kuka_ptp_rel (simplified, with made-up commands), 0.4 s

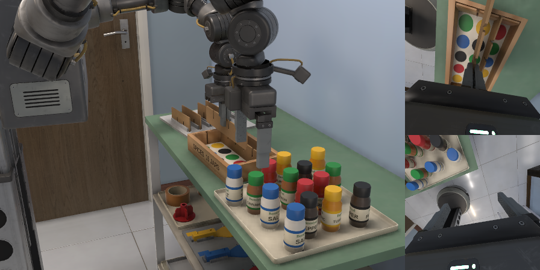R joints -30 132 21 122 -57 22 147, 419 -427 1051, 0 0 -100, 0 -100 0, 110. L joints 98 13 -112 95 -70 6 93, 522 109 905, 0 1 -100, 98 19 1, 2. Torso joints 740. Base. Camera 167 -1150 1375, 21 91 -36, 97 -23 -2

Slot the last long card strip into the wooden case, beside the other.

R: PTP_REL {A1 0.03, A2 -0.06, A3 -0.04, A4 -0.01, A5 -0.01, A6 -0.02, A7 -0.06}
L: PTP_REL {A1 -0.96, A2 -2.38, A3 0.59, A4 -0.48, A5 -0.23, A6 -0.70, A7 1.96}
L: GRIP(0.3)
